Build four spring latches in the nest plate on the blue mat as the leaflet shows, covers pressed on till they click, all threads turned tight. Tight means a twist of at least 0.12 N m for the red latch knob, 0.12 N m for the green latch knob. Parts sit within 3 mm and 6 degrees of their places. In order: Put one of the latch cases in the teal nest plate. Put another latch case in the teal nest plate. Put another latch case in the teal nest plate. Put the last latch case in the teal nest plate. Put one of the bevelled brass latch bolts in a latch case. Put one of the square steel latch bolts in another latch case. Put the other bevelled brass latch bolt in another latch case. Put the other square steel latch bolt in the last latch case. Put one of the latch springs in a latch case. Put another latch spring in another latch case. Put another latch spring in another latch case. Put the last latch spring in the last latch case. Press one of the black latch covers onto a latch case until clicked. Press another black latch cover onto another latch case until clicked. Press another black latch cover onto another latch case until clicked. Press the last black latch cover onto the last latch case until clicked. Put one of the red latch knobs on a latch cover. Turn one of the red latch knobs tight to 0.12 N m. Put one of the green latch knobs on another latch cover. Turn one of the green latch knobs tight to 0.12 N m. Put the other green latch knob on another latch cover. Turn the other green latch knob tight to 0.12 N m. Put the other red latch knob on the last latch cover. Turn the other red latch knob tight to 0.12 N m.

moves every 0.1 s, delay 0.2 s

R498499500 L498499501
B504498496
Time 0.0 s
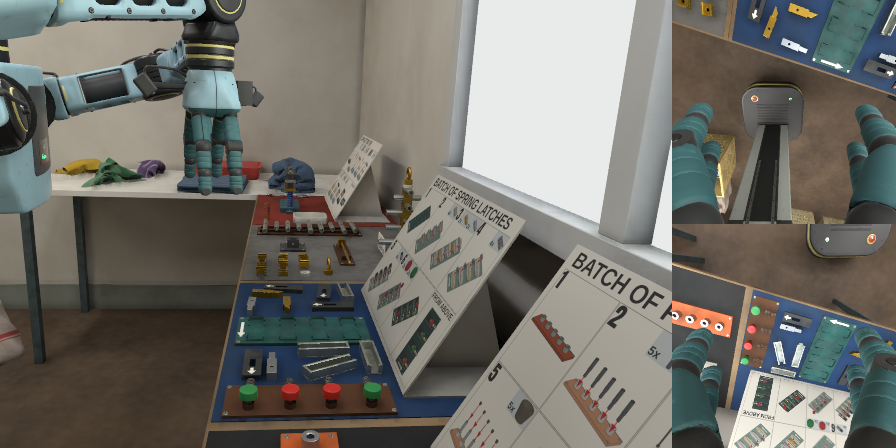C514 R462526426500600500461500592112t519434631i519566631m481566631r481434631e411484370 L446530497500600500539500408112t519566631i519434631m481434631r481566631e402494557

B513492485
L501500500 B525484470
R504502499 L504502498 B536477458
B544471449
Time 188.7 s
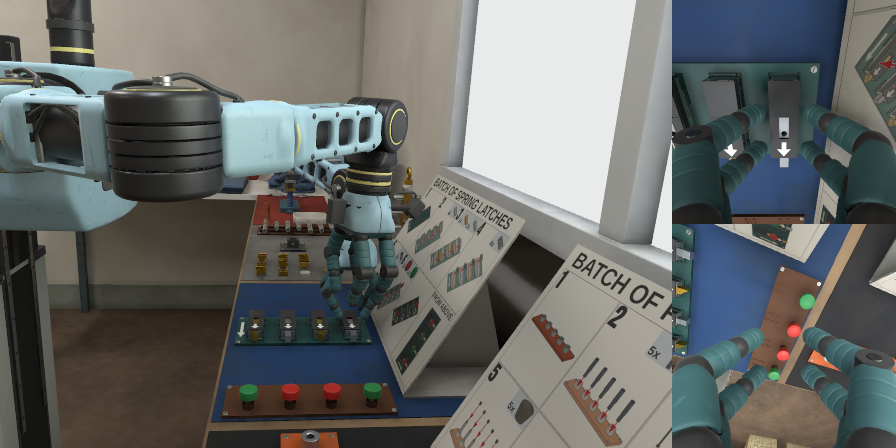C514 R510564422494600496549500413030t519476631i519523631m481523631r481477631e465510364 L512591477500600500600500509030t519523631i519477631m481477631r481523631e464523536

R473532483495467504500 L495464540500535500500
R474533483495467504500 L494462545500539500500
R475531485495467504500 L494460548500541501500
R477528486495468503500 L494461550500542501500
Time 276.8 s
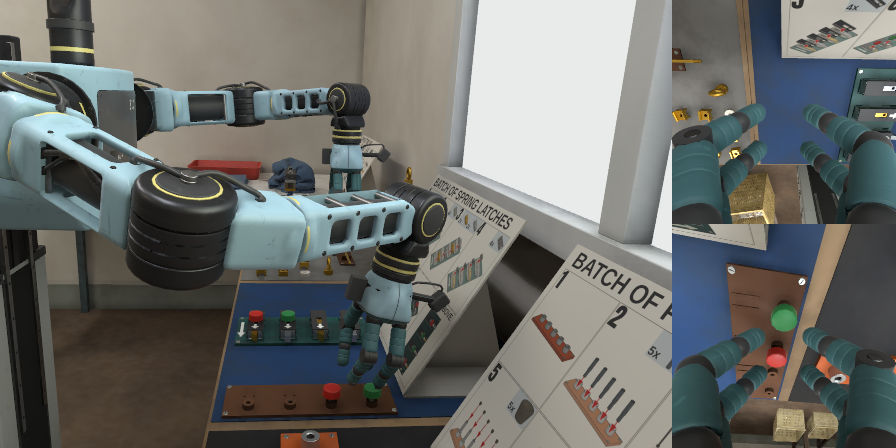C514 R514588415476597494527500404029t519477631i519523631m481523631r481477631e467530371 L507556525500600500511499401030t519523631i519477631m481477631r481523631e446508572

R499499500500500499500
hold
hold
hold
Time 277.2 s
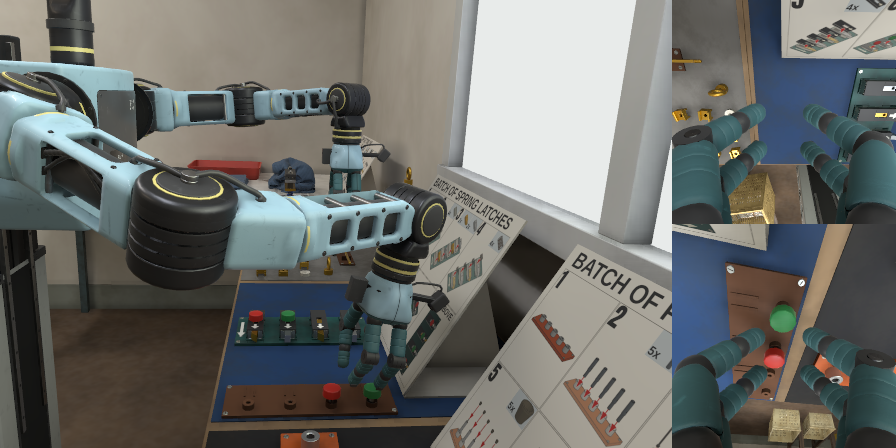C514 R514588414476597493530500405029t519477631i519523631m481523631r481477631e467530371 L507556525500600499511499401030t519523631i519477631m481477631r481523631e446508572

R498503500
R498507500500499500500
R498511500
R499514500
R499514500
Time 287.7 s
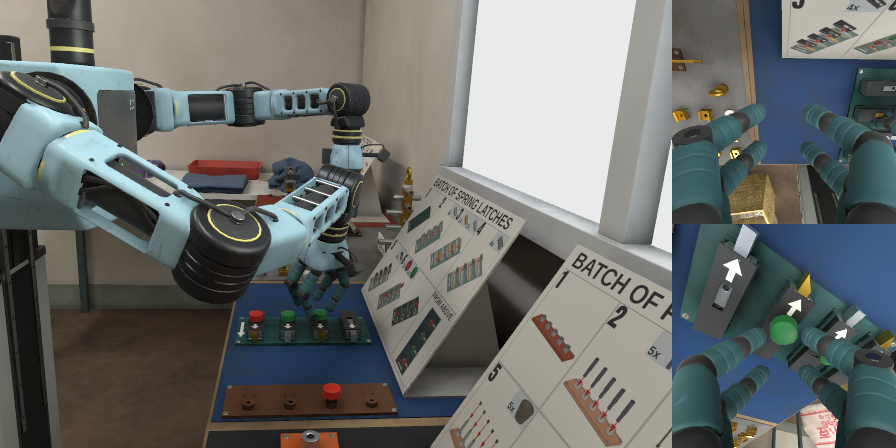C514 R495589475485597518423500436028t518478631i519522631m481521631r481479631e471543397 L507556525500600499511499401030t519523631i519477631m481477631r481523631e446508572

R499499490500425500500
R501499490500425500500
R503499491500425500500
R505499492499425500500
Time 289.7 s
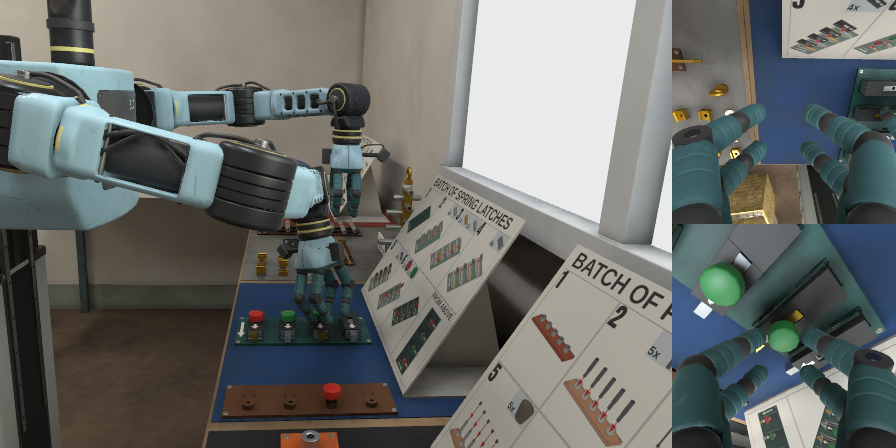C514 R501591469520597485560500580028t518478631i519522631m481522631r481478631e477525403 L507556525500600499511499401030t519523631i519477631m481477631r481523631e446508572

R499500499500501500500t500505500i500495500r500504500
R499500499500502500500t501500500i500499500m500495500r500504500
R499500499500509500500m500496500r500504500
R498500498500520500500r500504500
R496500496500537500500t500505499i500493498m500496499r500503499
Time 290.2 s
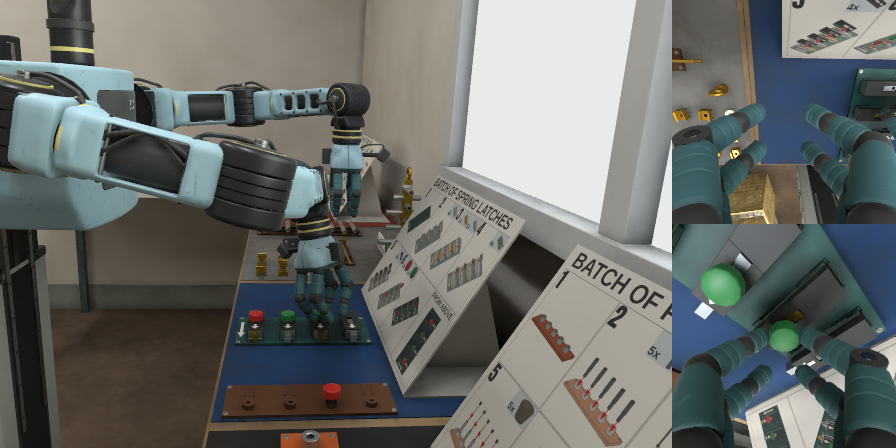C514 R501591469520597485561500579022t518481632i519519632m481517631r481482631e477525403 L507556525500600499511499401030t519523631i519477631m481477631r481523631e446508572

R493499496500554500500t499511496i500485494m500489495r500511495
R491499495500567500500t499516494i500477490m500481491r500518492e496515512
R490499497500573500500t500516494i500476490m500482491r500518492
R490500498500575499500t500516494i500476490
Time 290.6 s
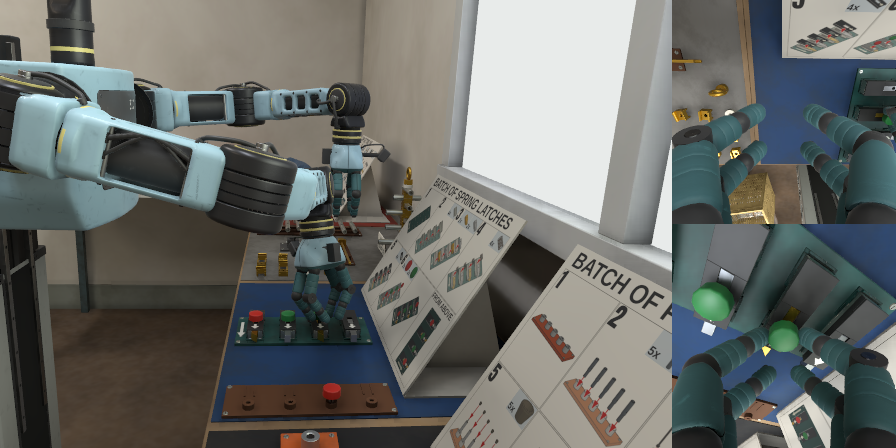C514 R500591468513597480584500554020t519482631i519518631m481512630r481486630e477527405 L507556525500600499511499401030t519523631i519477631m481477631r481523631e446508572

R489500500500576499500r500510495
R490500502500576499500
R491500504500577500500
R493499506500577500500
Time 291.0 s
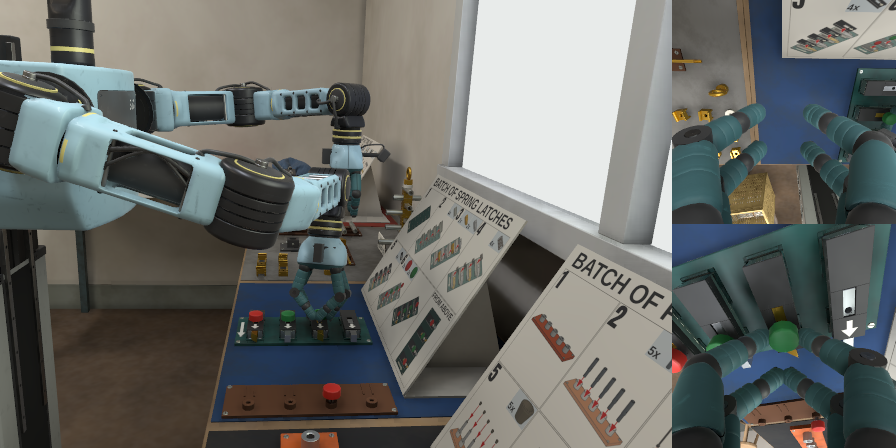C514 R497591468496597476599500484018t518483631i519517631m481505627r481494627e476532408 L507556525500600499511499401030t519523631i519477631m481477631r481523631e446508572

R494499507500577500500
R496500508500577500500e492518486
R498500508500577500500
R500500508500577500500
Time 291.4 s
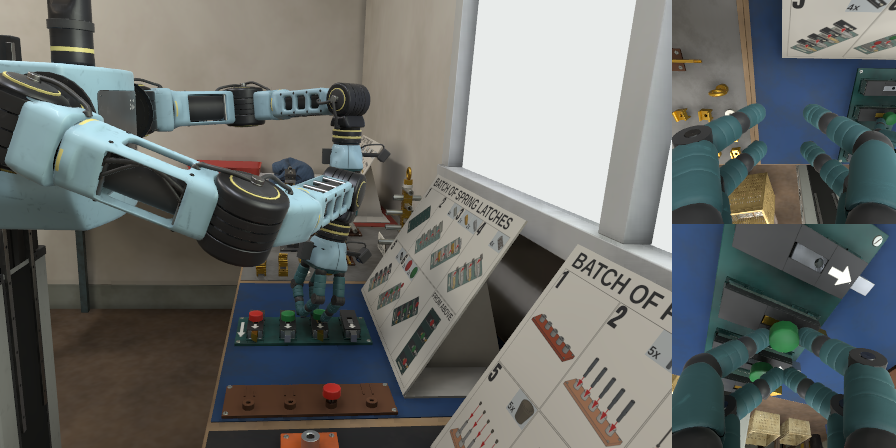C514 R494591470479597490542500409018t518483631i519518631m481505627r481494627e474536406 L507556525500600499511499401030t519523631i519477631m481477631r481523631e446508572

R502499507500577500500
R504499507501577500500
R505499506501576500500
R507500504501576501500
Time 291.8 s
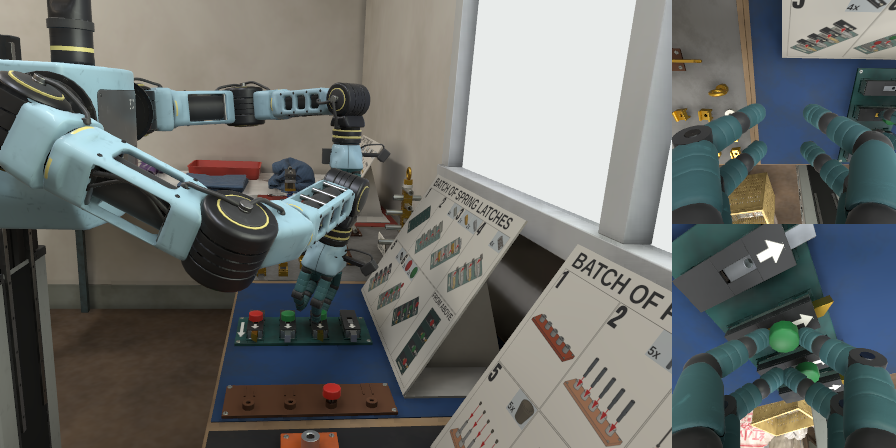C514 R494591473479597509458500409018t518483631i519518631m481505627r481494627e471542400 L507556525500600499511499401030t519523631i519477631m481477631r481523631e446508572

R508500503501577501500i499476489e488517489
R509499501501577500500t501515494i499476489e488518494
R509499499501577500500i499476489
R508499497501577500500i499476489
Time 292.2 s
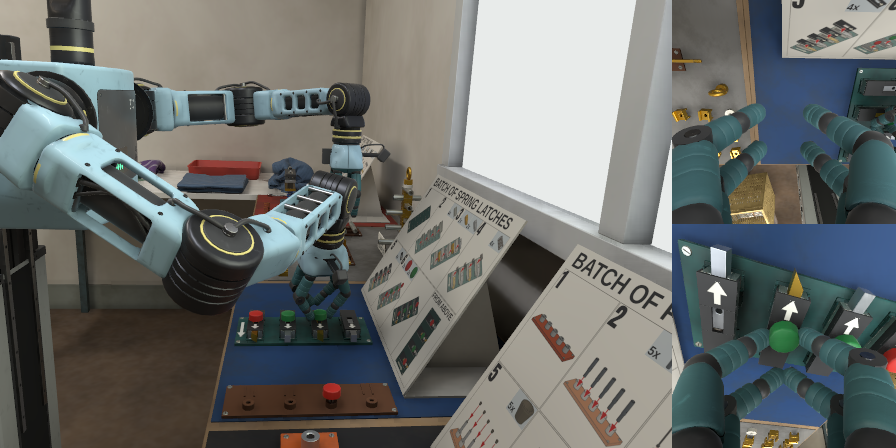C514 R497591476494597523404500473018t518483631i519518631m481505627r481494627e468547394 L507556525500600499511499401030t519523631i519477631m481477631r481523631e446508572

R507500495500577500500i498476489
R506500494500572500500i498476489
R504499494500562499500i498476489
R502499495500545499500i498476489
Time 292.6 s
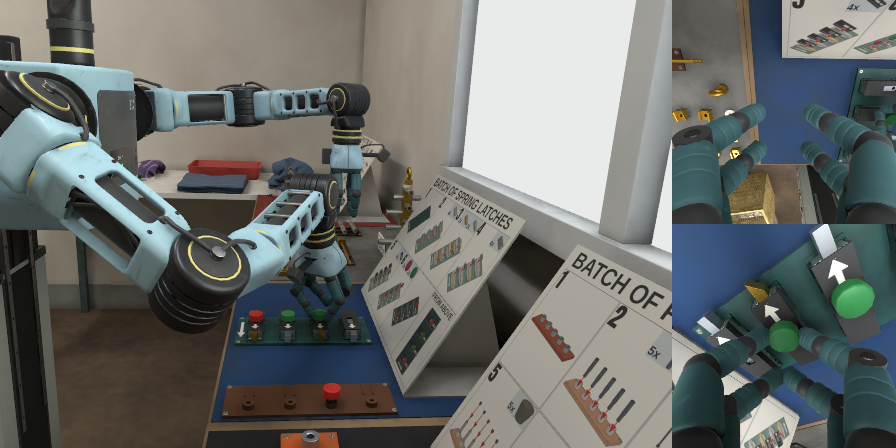C514 R500591475513597520417500556018t519483631i519518631m481505627r481494627e464552394 L507556525500600499511499401030t519523631i519477631m481477631r481523631e446508572

R500499496500526499500i498476489
R500499498500512500500i498476489
Ri498476489
Ri498476489
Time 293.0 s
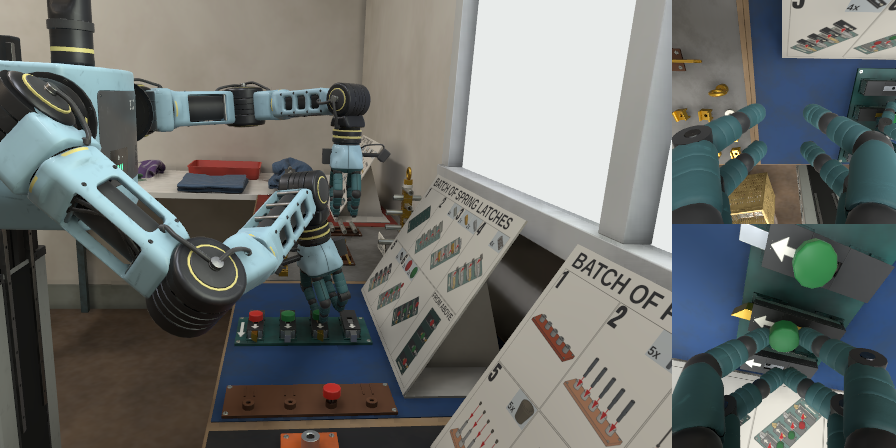C514 R502591473522597510458500591018t519483631i519518631m481505627r481494627e462555398 L507556525500600499511499401030t519523631i519477631m481477631r481523631e446508572

R499499499i498476489
Rt500512496i499481492m500492496r500508496
R499499499500498500500t500504499i500493498m500497499r500503499
R498499500500495500500t500499500i500501500m500501500r500499500
R498498501500484500500t500497500i500503500m500503500r500497500
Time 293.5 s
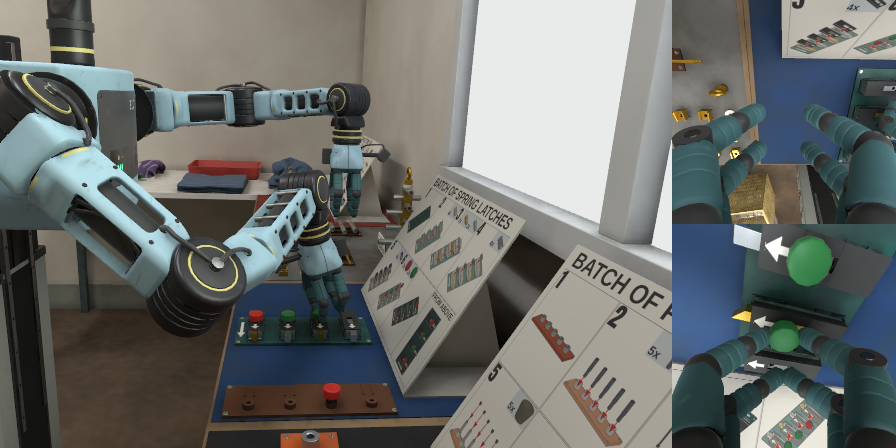C514 R502591473523597509464500593018t519483631i519518631m481505627r481494627e462555399 L507556525500600499511499401030t519523631i519477631m481477631r481523631e446508572

R497496503500470500500t500495500i500505500m500505500r500495500
R496494504500453500500
R494493504500439500500t500498500i500502500m500507501r500494501
R492493504501430500500m500509503r500492503
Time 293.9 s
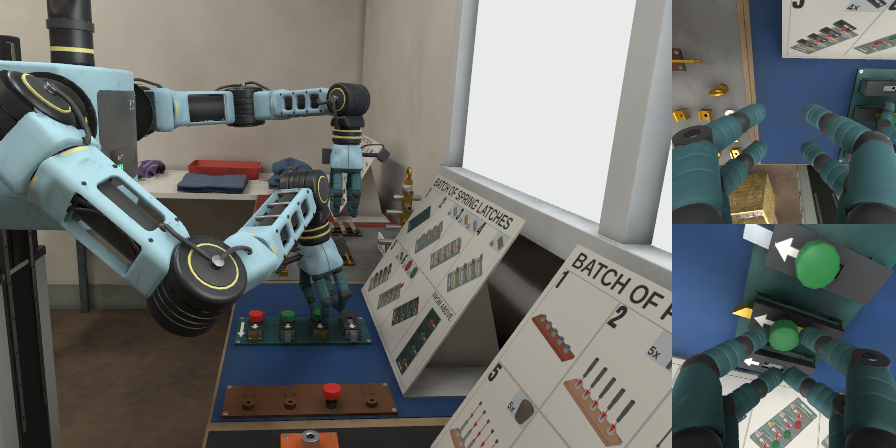C514 R502591474521597512450500587024t519480631i519521631m481508627r481491627e463554398 L507556525500600499511499401030t519523631i519477631m481477631r481523631e446508572

R491495502501426500500m500509503r500492503
R490497501501425500500m500508503r500493503
R490498499500424500500r500495502
R490499498500424500500e510487510
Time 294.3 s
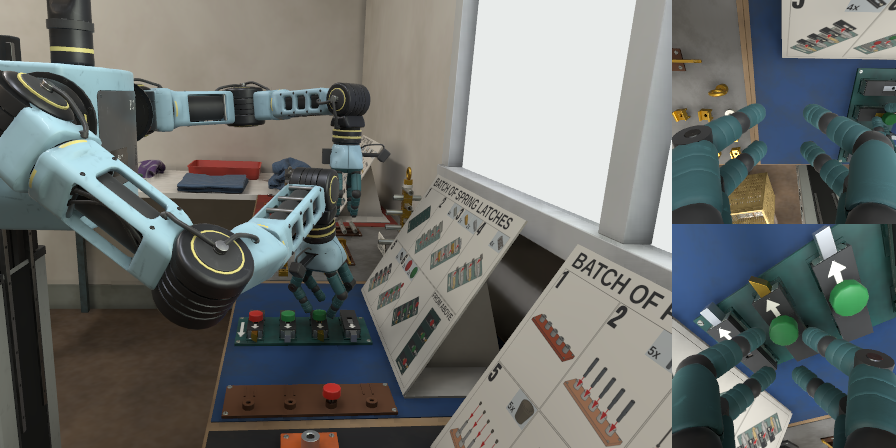C514 R499589476508597522405500531029t519478631i519523631m481516629r481483629e466549394 L507556525500600499511499401030t519523631i519477631m481477631r481523631e446508572

R491499496500424501500m500502500r500498500
R491499494500424501500
R493498492501424501500r500499500
R495499491501424500500
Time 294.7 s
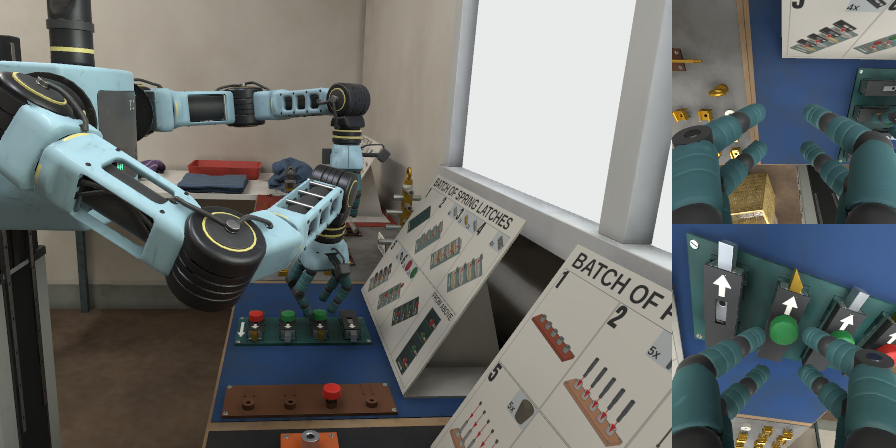C514 R496589475488597520414500449029t519478631i519523631m481521631r481479631e469545396 L507556525500600499511499401030t519523631i519477631m481477631r481523631e446508572

R497499490501424500500
R499499490500424500500
R500499490500424500500
R502499491500424500500
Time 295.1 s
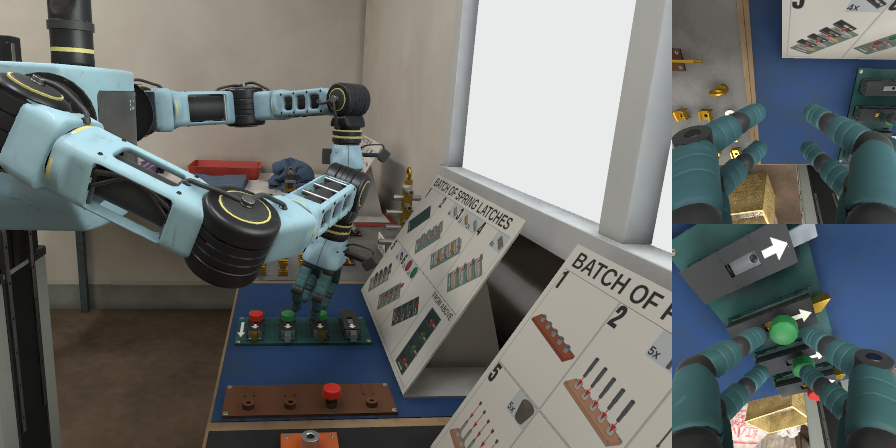C514 R494589472476597504483500402029t519478631i519523631m481522631r481478631e473539401 L507556525500600499511499401030t519523631i519477631m481477631r481523631e446508572

R504499491500424500500
R506499492500424500500
R508499494499424500500e503488506
R508499496499424500500
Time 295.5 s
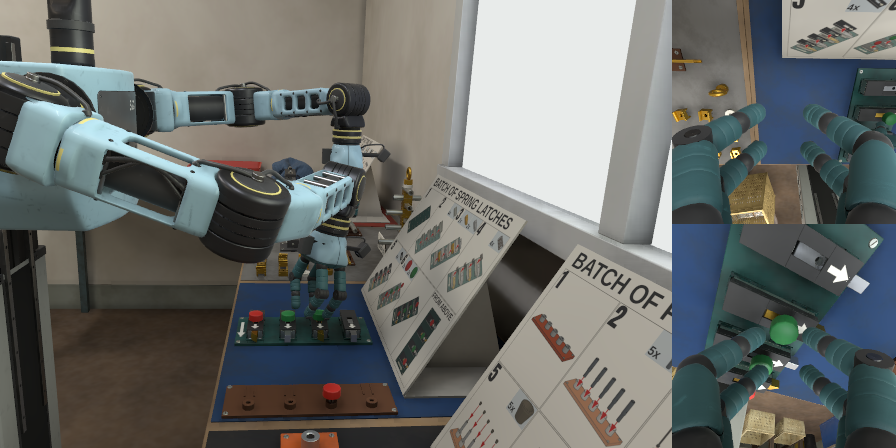C514 R495589469482597485563500423029t519478631i519523631m481522631r481478631e475534406 L507556525500600499511499401030t519523631i519477631m481477631r481523631e446508572

R508500498499424500500
R509503500500424500500
R508505502500426500500
R507506503500433500500
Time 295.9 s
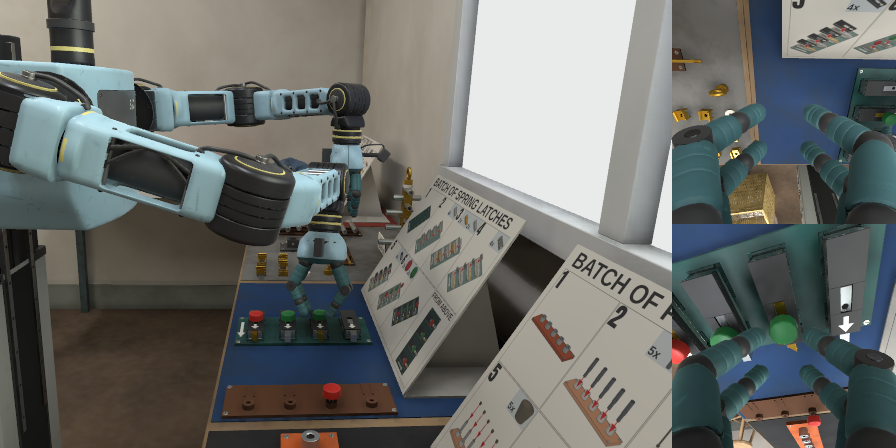C514 R497589468497597476599500487029t519478631i519523631m481522631r481478631e476530407 L507556525500600499511499401030t519523631i519477631m481477631r481523631e446508572

R505505503500444500500
R502503502500463500500
R501501501500480500500
R499500500
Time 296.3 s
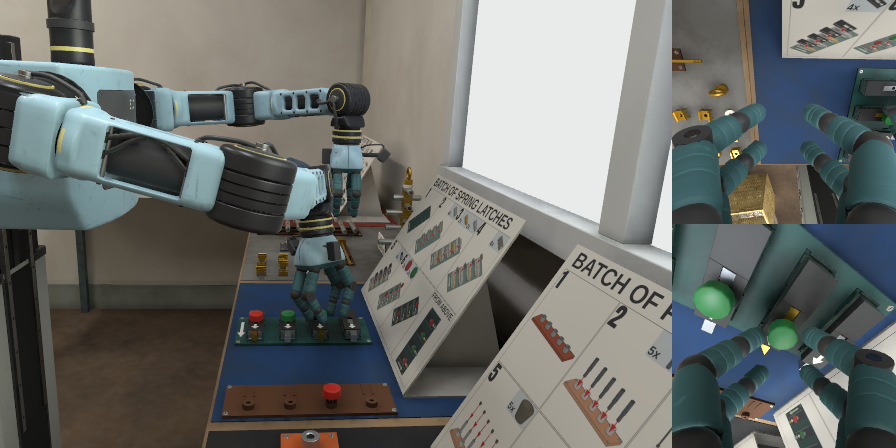C514 R501591469517597482573500568029t519478631i519523631m481522631r481478631e477526404 L507556525500600499511499401030t519523631i519477631m481477631r481523631e446508572

hold
hold
hold
R499500499500501500500t500505500i500494500m500496500r500505500
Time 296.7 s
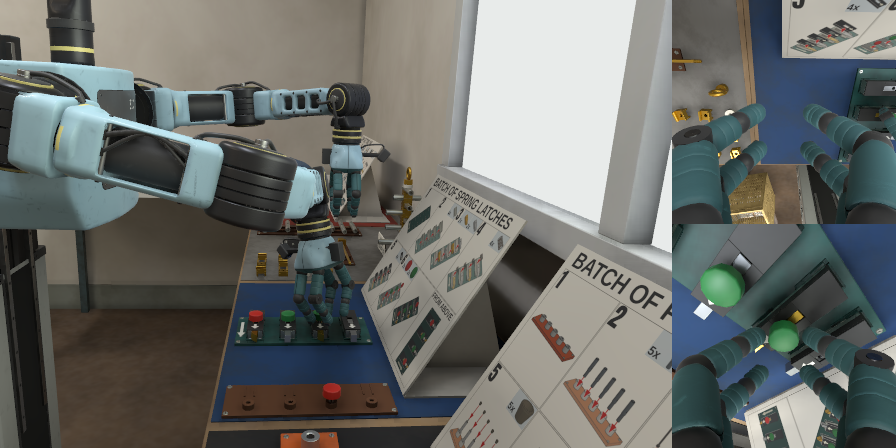C514 R501591469520597486560500580029t519478631i519523631m481522631r481478631e477525403 L507556525500600499511499401030t519523631i519477631m481477631r481523631e446508572

hold
R499500499500502500500t500505500i500494500m500496500r500505500
R499499499500504500500t499500500i500499500m500496501r500505500
R498499498500514500500m500496500
R497499497500528500500t500504499i500493498m500496499r500505499
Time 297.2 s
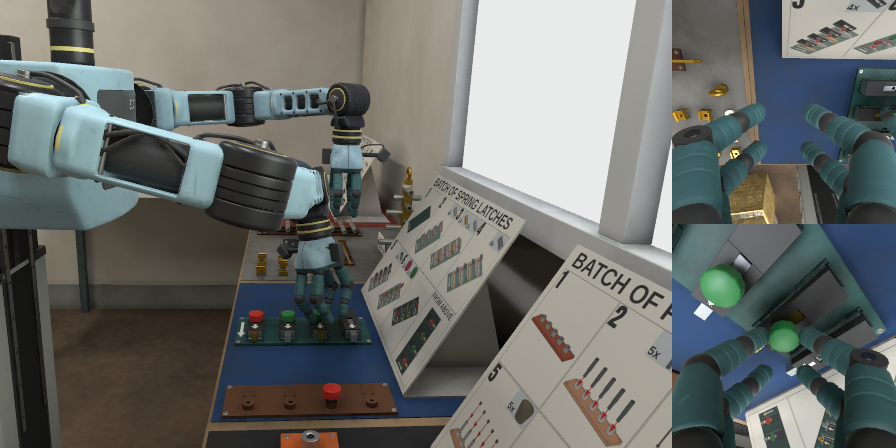C514 R501592469520597485561500579022t519481631i519519632m481519631r481482631e477525403 L507556525500600499511499401030t519523631i519477631m481477631r481523631e446508572

R495500496500546500500t500511496i500484494m500489495r500512495e498510512
R492500495500561500500t500516494i500476490m500482491r500519491e496516512
R491500496500570500500t500516493i500476489m500482491r500518490e496515512
R490499498500574500500t500516494i500476489r500512494e495515510
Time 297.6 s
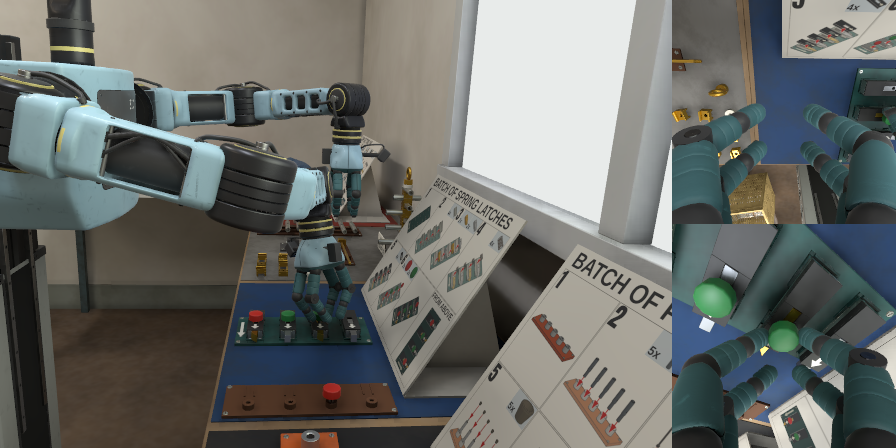C514 R501591468515597481580500561020t518482631i519518631m481514630r481488630e477527405 L507556525500600499511499401030t519523631i519477631m481477631r481523631e446508572

R489499500500576499500m500489495
R489500502500577499500
R490500503500577500500
R492500505500577500500
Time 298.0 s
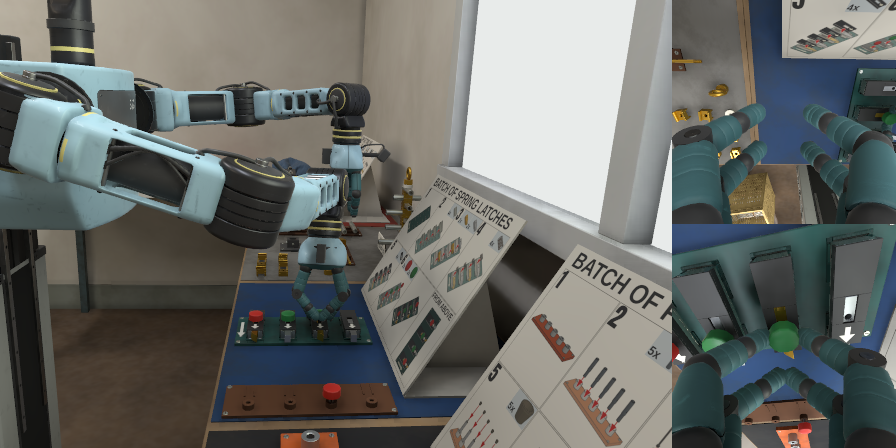C514 R497591468496597476599500484018t518483630i519517631m481507627r481495627e476532408 L507556525500600499511499401030t519523631i519477631m481477631r481523631e446508572

R493499506500576500500
R495500507500576500500
R497500508500577500500e492518484
R499500508500577501500
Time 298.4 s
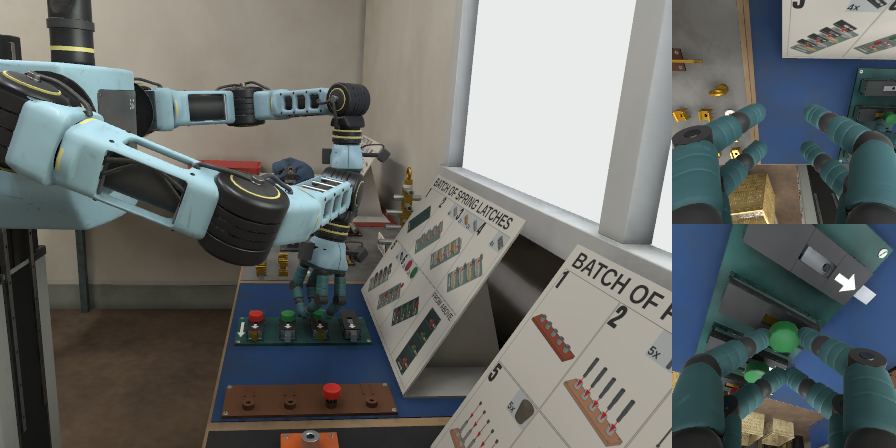C514 R494592470480597488552500414018t518483631i519517631m481506627r481495627e474536406 L507556525500600499511499401030t519523631i519477631m481477631r481523631e446508572

R501500508500577501500
R503500507500577501500
R505500506500577500500
R506499505501577500500i499476489
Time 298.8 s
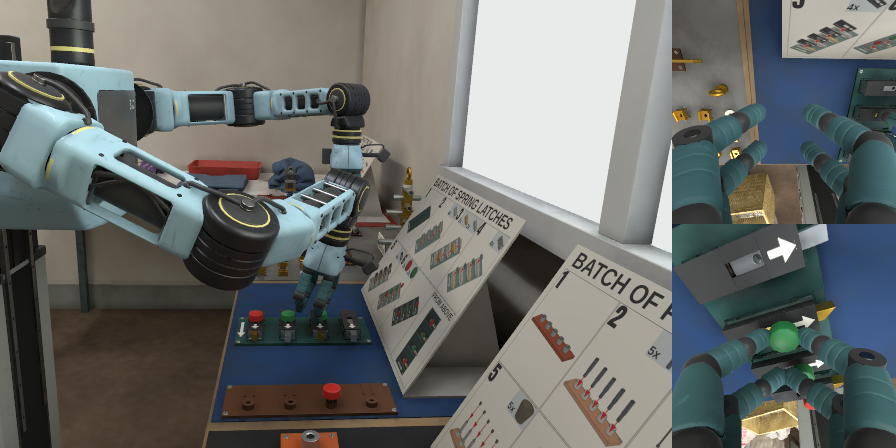C514 R494592473477597507468500405018t518483631i519517631m481506627r481495627e472542401 L507556525500600499511499401030t519523631i519477631m481477631r481523631e446508572

R507499504501577500500i499476489e487518487
R508499502501577500500i499476489
R509500500501577500500i499475489
R509500498501577500500i499476489
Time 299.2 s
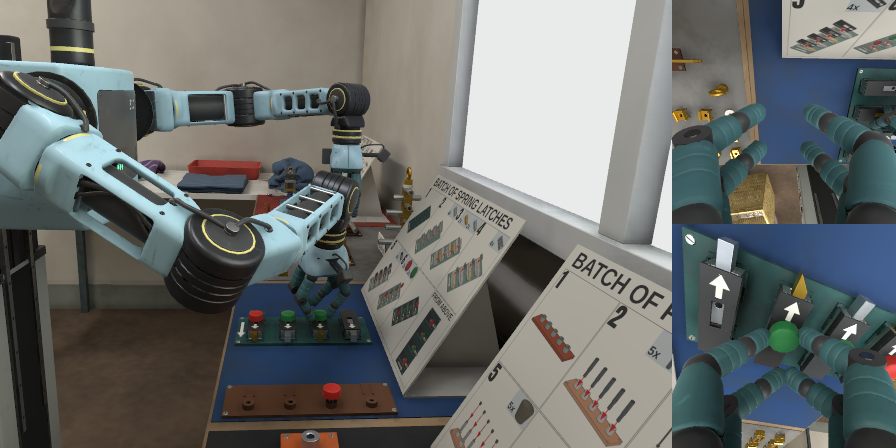C514 R496592476491597522407500463018t518483631i519517631m481506627r481495627e468547395 L507556525500600499511499401030t519523631i519477631m481477631r481523631e446508572

R508500496501577500500i498475489
R507499494501575500500i498475489
R505499494500567500500i498475489
R503499494500555500500i498475489e499504512
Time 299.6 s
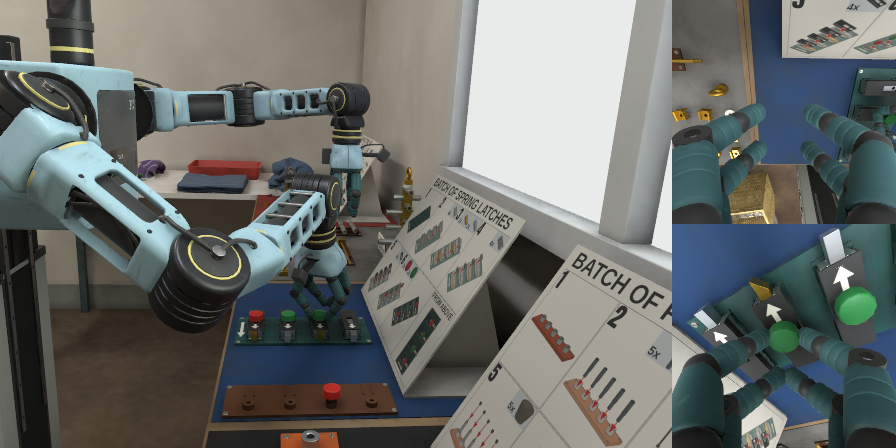C514 R500592476509597522407500537018t518483631i519517631m481506627r481495627e464552394 L507556525500600499511499401030t519523631i519477631m481477631r481523631e446508572

R501499496500536499500i498475489e502499507
R500499497i498475489
Ri498475489
Rt501515494i498475489
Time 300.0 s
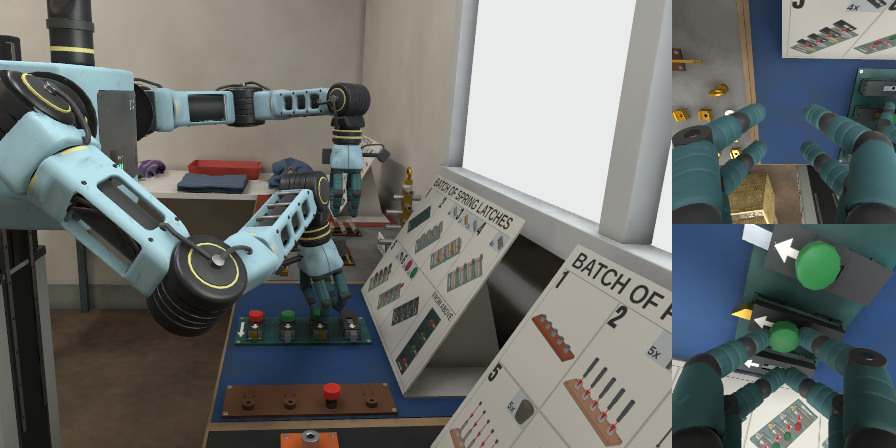C514 R502592473522597510459500591018t518483631i519517631m481506627r481495627e463554398 L507556525500600499511499401030t519523631i519477631m481477631r481523631e446508572

Ri498475489
Ri498475489
R499499499500499500500t500508497i499487495m500495497r500505497
R499499499500498500500t499500500i500501500m500501500r500501500
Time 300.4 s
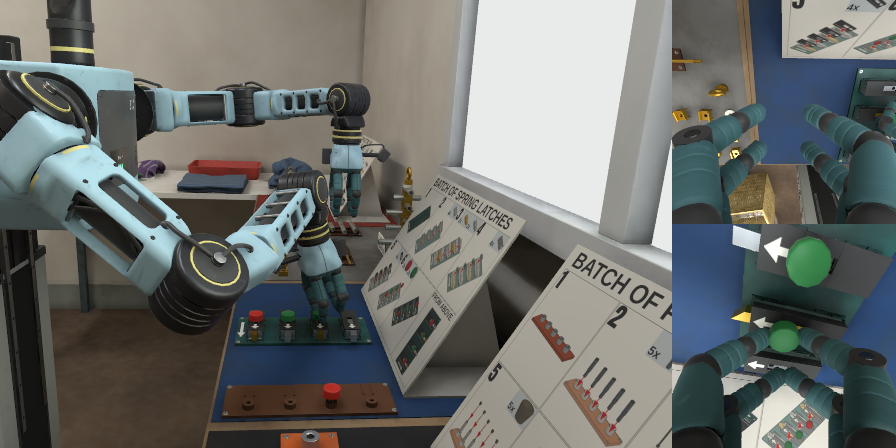C514 R502592473523597509464500593018t519483631i519517631m481506627r481495627e463554398 L507556525500600499511499401030t519523631i519477631m481477631r481523631e446508572

R499498500500490500500t499498500i500502500m500502500r500498500
R498497502500478500500t500496500i500504500m500504500r500496500
R496495504500461500500t500496500i500503500m500504500r500495500
R494493505500445500500i500503500m500503500
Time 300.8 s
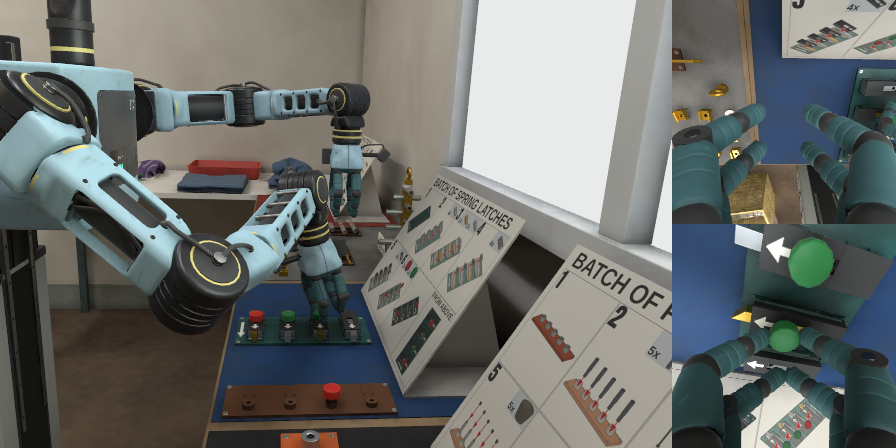C514 R502592473523597509463500593020t519482631i519519631m481508627r481494627e463554398 L507556525500600499511499401030t519523631i519477631m481477631r481523631e446508572

R493493505500433501500t500499500i500501500m500507502r500492502
R492495503500428500500m500508503r500491503
R491497502500425500500m500508503r500490503
R490498500501424500500m500506502
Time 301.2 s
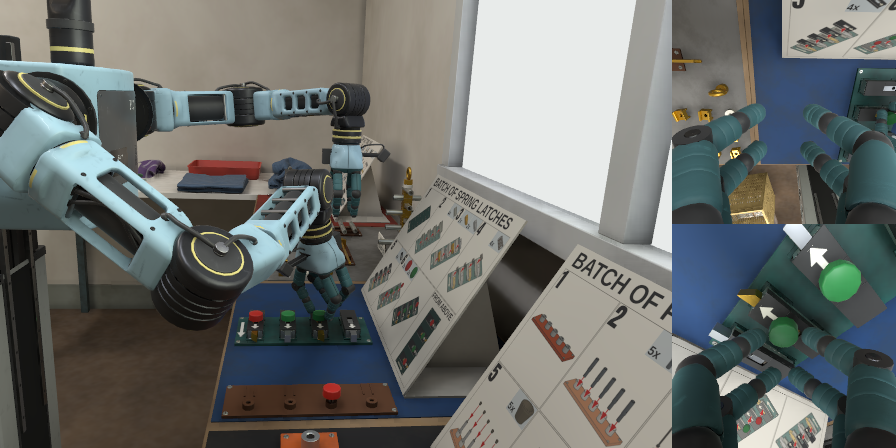C514 R500590475514597519420500559028t518478631i519522632m481512628r481489628e466550394 L507556525500600499511499401030t519523631i519477631m481477631r481523631e446508572

R490498499501424501500m500504501r500495501
R490498497501424501500m500503501
R491499495500424500500
R492499493500424500500
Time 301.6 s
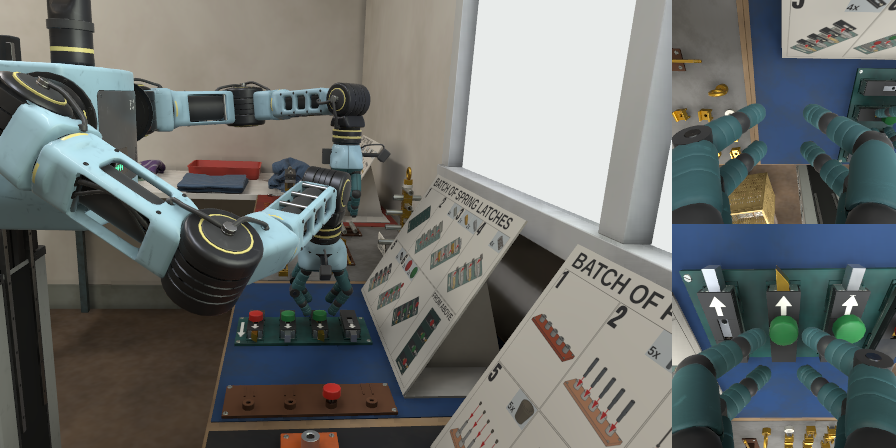C514 R497589476495597523402500479028t518478631i519522632m481520630r481480630e469545393 L507556525500600499511499401030t519523631i519477631m481477631r481523631e446508572

R494499491500424500500
R496499490500424500500
R497499490500424500500e507487522
R499499490500424500500e506488521
